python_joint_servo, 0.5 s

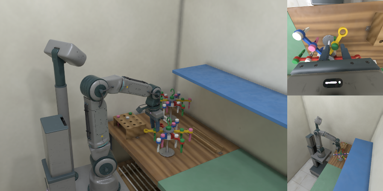R joints 7 -9 20 121 2 60 7, 395 89 165, 12 1 -99, -10 100 -1, 34. Torso joints 376. Base. Camera -287 -1035 934, 43 81 -40, 89 -46 3
arm.servo_j([0.116, -0.156, 0.350, 2.117, 0.036, 1.048, 0.121])
arm.gripper.move(0.034)
torso.move(0.376)
base.move(0.000, 0.000, 0.000)

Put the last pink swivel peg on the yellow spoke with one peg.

arm.servo_j([0.128, -0.170, 0.469, 2.046, 0.046, 1.127, 0.225])
